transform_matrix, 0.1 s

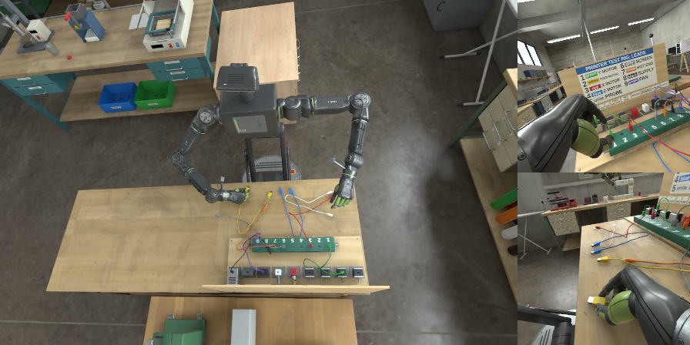R 327 -73 14, -60 31 -74, 46 89 -1, 2, tips 16 34 125, 16 60 126, 7 43 70, -10 40 62, -21 40 56. L 498 386 226, 42 -45 -78, -88 0 -48, 13, tips 15 -27 124, 15 -67 125, 7 -44 74, -10 -41 66, -21 -39 59. Base. Camera 938 236 1492, -44 -14 -89, -2 99 -15
right matrix: -0.653 0.460 -0.602 0.327 0.343 0.888 0.307 -0.073 0.676 -0.007 -0.737 0.014; gripper: 0.002; thumb: 0.016 0.034 0.125; index: 0.016 0.060 0.126; middle: 0.007 0.043 0.070; ring: -0.010 0.040 0.062; little: -0.021 0.040 0.056
left matrix: -0.219 -0.879 0.424 0.498 -0.891 0.004 -0.453 0.386 0.397 -0.477 -0.784 0.226; gripper: 0.013; thumb: 0.015 -0.027 0.124; index: 0.015 -0.067 0.125; middle: 0.007 -0.044 0.074; ring: -0.010 -0.041 0.066; little: -0.021 -0.039 0.059
base: 0.000 0.000 0.000

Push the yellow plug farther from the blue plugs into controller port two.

right matrix: -0.653 0.461 -0.601 0.327 0.344 0.887 0.307 -0.073 0.675 -0.006 -0.738 0.024; gripper: 0.000; thumb: 0.017 0.050 0.119; index: 0.019 0.043 0.120; middle: 0.007 0.043 0.068; ring: -0.010 0.040 0.060; little: -0.021 0.040 0.055
left matrix: -0.219 -0.879 0.424 0.498 -0.892 0.004 -0.453 0.386 0.396 -0.477 -0.784 0.226; thumb: 0.015 -0.028 0.124; little: -0.022 -0.039 0.059
